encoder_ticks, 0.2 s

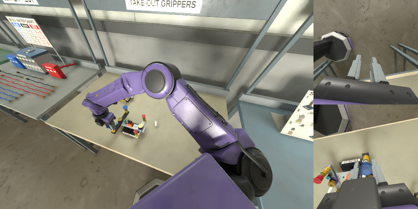R joints 121 -11 38 73 129 67 81, 522 40 126, -1 0 -100, 76 65 -1, 32. L joints 134 104 62 126 -38 -137 2, 351 429 221, 0 0 -100, 96 27 0, 26. Torso joints 735. Base. Head -30 48. Camera 118 -39 669, 58 -33 -75, -50 -87 0
3430,1923,2486,2878,3516,2811,2967,32,3568,3229,2751,3478,1621,487,2073,26,735,0,0,2048,1708,2598

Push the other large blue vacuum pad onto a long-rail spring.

3420,1921,2483,2876,3514,2801,2972,22,3568,3230,2751,3478,1621,487,2073,26,735,0,0,2048,1708,2598
